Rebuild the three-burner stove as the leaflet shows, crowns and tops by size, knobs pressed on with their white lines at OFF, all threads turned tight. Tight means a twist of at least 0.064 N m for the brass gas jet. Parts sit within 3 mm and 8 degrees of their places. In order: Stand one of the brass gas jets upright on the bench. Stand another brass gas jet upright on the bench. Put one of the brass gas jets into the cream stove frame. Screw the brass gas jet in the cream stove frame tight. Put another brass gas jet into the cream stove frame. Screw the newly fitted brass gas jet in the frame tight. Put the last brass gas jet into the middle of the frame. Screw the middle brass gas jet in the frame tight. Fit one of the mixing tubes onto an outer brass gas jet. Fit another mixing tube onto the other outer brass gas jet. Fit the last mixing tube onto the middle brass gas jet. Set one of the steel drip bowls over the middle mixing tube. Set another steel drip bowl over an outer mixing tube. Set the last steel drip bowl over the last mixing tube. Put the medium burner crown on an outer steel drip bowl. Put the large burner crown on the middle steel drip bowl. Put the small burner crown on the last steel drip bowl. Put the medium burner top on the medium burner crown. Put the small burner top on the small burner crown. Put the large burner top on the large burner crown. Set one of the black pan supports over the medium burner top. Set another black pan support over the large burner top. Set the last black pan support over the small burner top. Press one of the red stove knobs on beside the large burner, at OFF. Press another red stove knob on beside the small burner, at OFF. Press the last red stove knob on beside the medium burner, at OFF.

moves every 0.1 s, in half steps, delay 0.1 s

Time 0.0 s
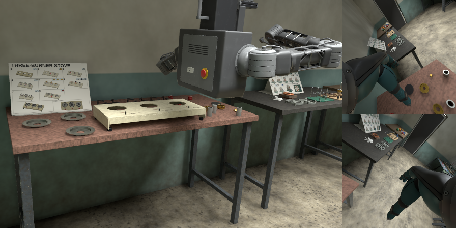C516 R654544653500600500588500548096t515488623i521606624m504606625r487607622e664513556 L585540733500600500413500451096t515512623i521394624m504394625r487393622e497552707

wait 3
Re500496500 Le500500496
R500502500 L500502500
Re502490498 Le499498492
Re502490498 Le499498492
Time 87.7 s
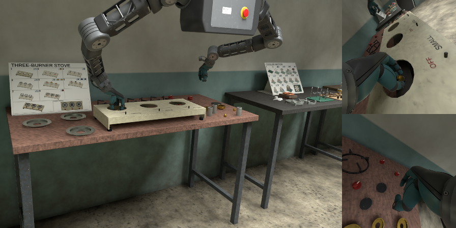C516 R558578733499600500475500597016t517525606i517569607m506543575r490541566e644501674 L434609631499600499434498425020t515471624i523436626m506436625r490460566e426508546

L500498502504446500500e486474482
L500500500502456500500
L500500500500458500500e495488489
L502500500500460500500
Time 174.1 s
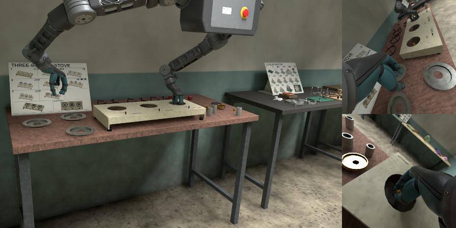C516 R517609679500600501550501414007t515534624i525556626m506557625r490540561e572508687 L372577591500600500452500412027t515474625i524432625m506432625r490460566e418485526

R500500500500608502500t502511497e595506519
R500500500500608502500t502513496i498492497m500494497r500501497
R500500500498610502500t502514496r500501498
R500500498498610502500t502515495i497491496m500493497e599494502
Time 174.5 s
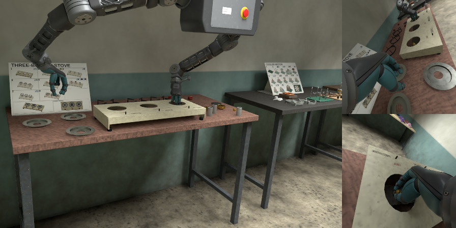C516 R517609679500600502488502401006t515535624i525556626m506556625r490541558e586508689 L372578591500600500452500412027t515474625i524432625m506432625r490460566e418485526

R500500500500608502500m500494497r500501499
R500500500500592502500i497492497r500501499
R500500500500572502500
R500500500500560502500e527482507
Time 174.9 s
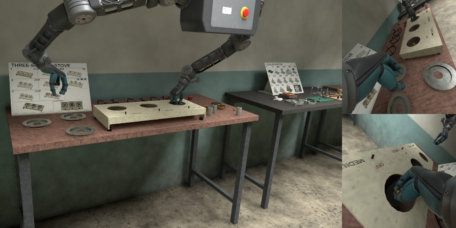C516 R517609679500600501421501438006t515535624i524556626m506556625r490542556e606506690 L372578591500600500452500412027t515474625i524432625m506432625r490460566e418485526

R500500500500556502500e521484506
R500500500500550502500
R500500498500546500500
R500500498500546500500e544540461
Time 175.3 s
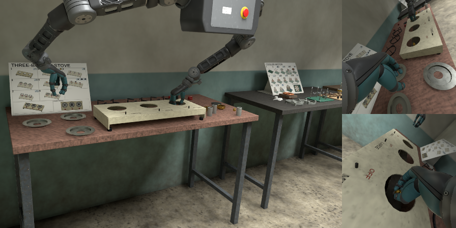C516 R517609679499600501405500470006t515535624i524556626m506556625r490543556e610505690 L372578591500600500452500412027t515474625i524432625m506432625r490460566e418485526

R498500498500552500500
R500500498500558502500
R498500500500562502500
R498500498500576500500
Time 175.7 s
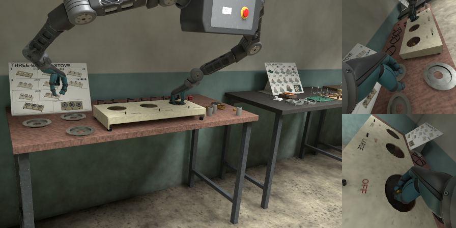C516 R517609679499600501400499506006t515535624i524556626m506557625r490543556e620517677 L372578591500600500452500412027t515474625i524432625m506432625r490460566e418485526

R498500500500592500500
R498500500500604502500
R498500502502608502500e477576376
R498498502502610500500
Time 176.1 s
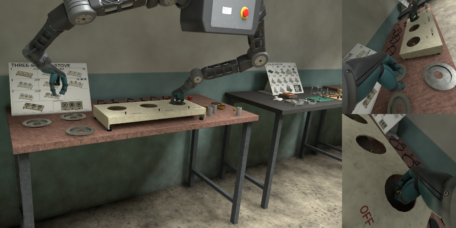C516 R517609679499600500417499556006t515535624i524556626m506556625r490543556e623528660 L372578591500600500452500412027t515474625i524432625m506432625r490460566e418485526

R498498502502612500500
R500498502500612500500e414548401
R500498502500608500500e405534429
R500498500500586498500e419520459
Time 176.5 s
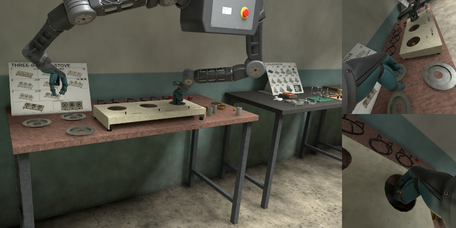C516 R517609679499600501478499598006t515535624i524556626m506556625r490543556e611540638 L372578590500600500452500412027t515474625i524432625m506432625r490460566e418485526

R500498500502560498500e442510485
R500498500500530498500
R502498500500512500500
R502498500500502500500
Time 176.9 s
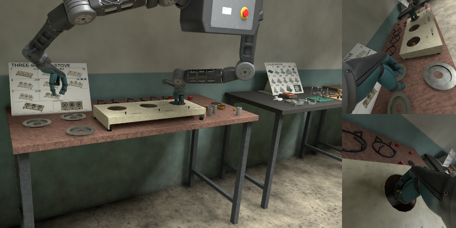C516 R517609679499600501523499597006t515535624i524556626m506556625r490543556e599543632 L371577591500600500452500412027t515474625i524432625m506432625r490460566e418485526

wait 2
Rt501508498i499495498m500497499
Rt500501500i500499500m500499500
Rt500498500i500502500m500502500
Rt500496500i500504500m500504500
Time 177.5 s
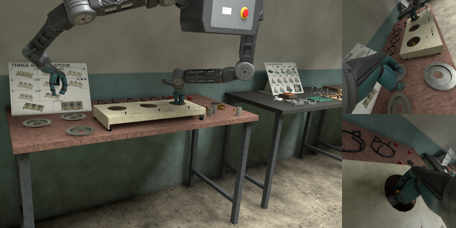C516 R517609679499600501524499597008t515534624i524557626m506557625r490543556e599543632 L371577591500600500452500412027t515474625i524432625m506432625r490460566e418485526

Rt500495500i499509500m500506500r500499502
R500500500t500495500i500508499m500507500r500499505
Rt500499500i500504499m500504500r500499505
Ri500500499r500499506
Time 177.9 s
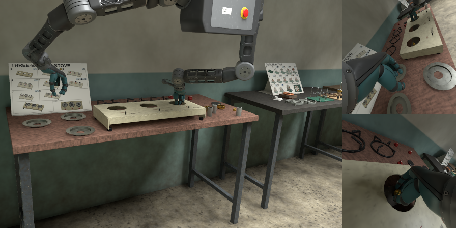C516 R517609679499600501524499597021t515529624i524565626m506564625r490541559e599543632 L372578591500600500452500412027t515474625i524432625m506432625r490460566e418485526

R500500500500494500500r500499505
R500500500500478500500i500499500r500499504
R500500500500454500500
R502500502500424498500r500500501e573478556
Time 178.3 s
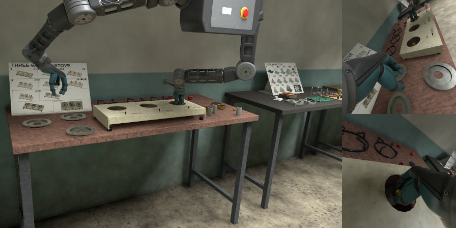C516 R517609679499600501514499599020t515530624i524564625m506564625r490540565e601543633 L371577591500600500452500412027t515474625i524432625m506432625r490460566e418485526

R502500502500402498500r500500501
R502500502500392500500
R500500500500390500500e572444600
R500500500500390500500
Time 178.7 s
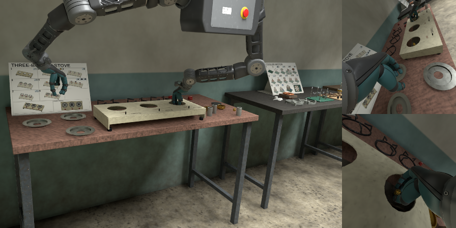C516 R517609679500600502451499587019t515530624i524564625m506564625r490540566e615537646 L372578591500600500452500412027t515474625i524432625m506432625r490460566e418485526

R500500502498390500500
R498500500498394500500
R500498500498404500500
R500498502498422500500e470422602
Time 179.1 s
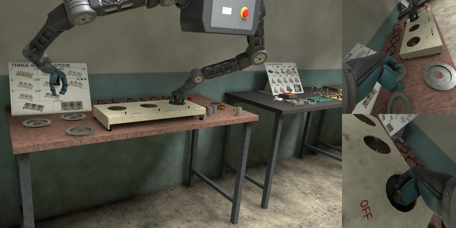C516 R517609678500600502405499531019t515530624i524564625m506564625r490540566e622524667 L372578591500600500452500412027t515474625i524432625m506432625r490460566e418485526

R502498504498436500500
R500500502498442500500
R500500500498446500500
R498500504498454498500
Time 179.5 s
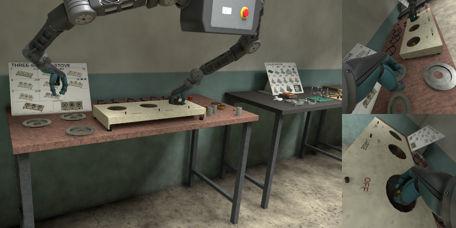C516 R517609678499600501402499482019t515530624i524564625m506564625r490540566e612506688 L372578591500600500452500412027t515474625i524432625m506432625r490460566e418485526

R501500508500458498500e448456540
R499498506500458498500e471488513
R500500500500454500500e495518491
R496498496498454500500e500534480
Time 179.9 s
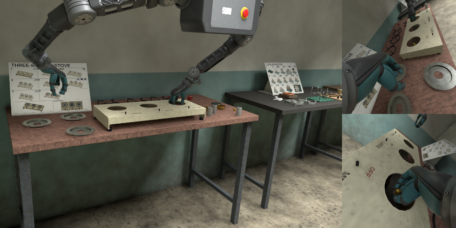C516 R517609679500600502409501458019t515530624i524564625m506564625r490540566e605501693 L372578591500600500452500412027t515474625i524432625m506432625r490460566e418485526

R498500498498454500500
R500498500500442500500
R500500500500418500500
R498500500500400500500
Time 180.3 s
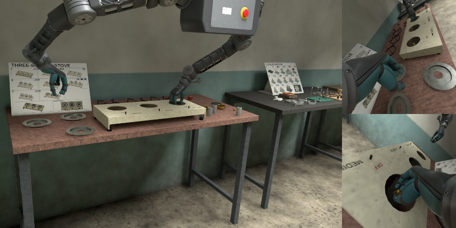C516 R517609679500600501437501422019t515530624i524564625m506564625r490540566e601508690 L372578591500600500452500412027t515474625i524432625m506432625r490460566e418485526

R496498500500392500500
R498498502502390498500
R500500502502390498500e394496492
R500500502502390498500
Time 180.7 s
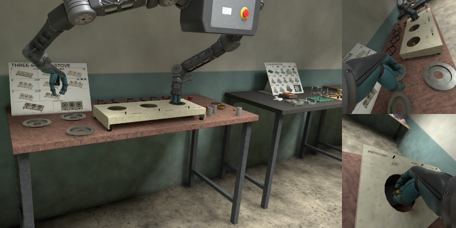C516 R517609679499600501497501400019t515530624i524564625m506564625r490540566e587509689 L372578591500600500452500412027t515474625i524432625m506432625r490460566e418485526

R500500502502390498500
R500500502504402498500
R500500500504428498500e444490486
R500500502502456498500
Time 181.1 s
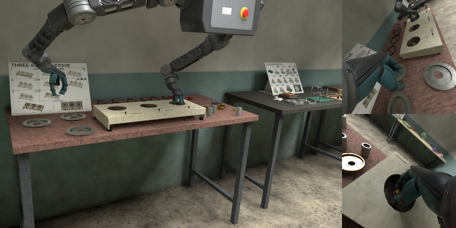C516 R517609679499600501562501422019t515530624i524564625m506564625r490540566e570508686 L371577591500600500452500412027t515474625i524432625m506432625r490460566e418485526

R500500502502480498500
hold
R500500500
R500500500500500500500t500504500i500496500m501496500
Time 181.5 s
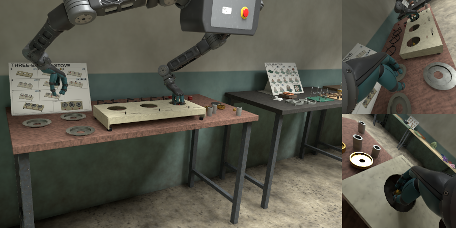C516 R517608679500600501572501431019t515530624i524564625m506564625r490540566e566507685 L372578591500600500452500412027t515474625i524432625m506432625r490460566e418485526

hold
Rt500504500i500496500m500496500
Rt500504500i500495500m500495500
Rt500499500m500495500
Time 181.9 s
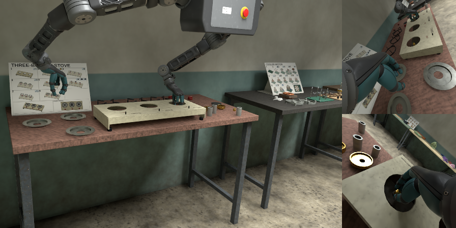C516 R517608679500600501572501431012t515533624i524560625m506560625r490540566e565507685 L372578591500600500452500412027t515474625i524432625m506432625r490460566e418485526

Ri500495500m500495500
Rt500505498i499499499m500499499
Rt501512497i499498499m499498498r500500498
Rt501518495i498496498m499495497r500500497
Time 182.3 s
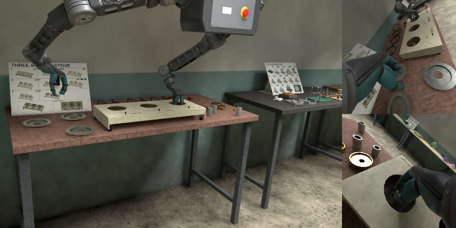C516 R517608679500600501572501431010t515533624i524557625m506558625r490540566e566507685 L372578591500600500452500412027t515474625i524432625m506432625r490460566e418485526

Rt502517495i499494498m499493497
R500500500500506500500i499492497m500493497r500500497
R502500500500522500500r500500497
R502502500500546500500t501512496i498494498m500495498
